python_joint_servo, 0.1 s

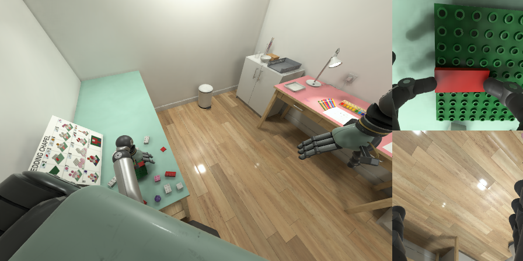R joints -39 134 40 112 -70 27 55, 491 -317 400, 0 0 -100, 0 100 0, 126, tips 0 -75 145, 23 74 147, 0 74 147, -23 74 147. L joints 3 -3 49 99 -23 -100 -70, 363 489 36, 0 0 -100, -73 69 0, 52, tips 0 39 135, 23 -79 145, 0 -30 131, -23 -78 145. Torso joints 856. Base. Head 20 49. Camera 128 26 799, 62 22 -76, 34 -94 0
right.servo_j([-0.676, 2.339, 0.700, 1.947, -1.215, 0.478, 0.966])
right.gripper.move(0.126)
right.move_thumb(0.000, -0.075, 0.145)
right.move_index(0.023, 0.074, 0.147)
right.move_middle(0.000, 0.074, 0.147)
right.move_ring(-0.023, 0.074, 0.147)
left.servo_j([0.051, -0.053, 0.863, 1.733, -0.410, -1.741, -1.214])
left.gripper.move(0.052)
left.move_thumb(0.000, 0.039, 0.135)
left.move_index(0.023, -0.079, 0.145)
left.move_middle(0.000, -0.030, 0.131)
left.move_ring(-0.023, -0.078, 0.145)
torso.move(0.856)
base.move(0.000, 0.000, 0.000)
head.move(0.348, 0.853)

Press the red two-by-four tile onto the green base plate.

right.servo_j([-0.677, 2.339, 0.700, 1.947, -1.215, 0.477, 0.966])
left.servo_j([0.040, -0.044, 0.853, 1.705, -0.408, -1.710, -1.204])
left.gripper.move(0.037)
left.move_thumb(0.000, 0.026, 0.130)
left.move_index(0.023, -0.078, 0.145)
left.move_middle(0.000, -0.016, 0.126)
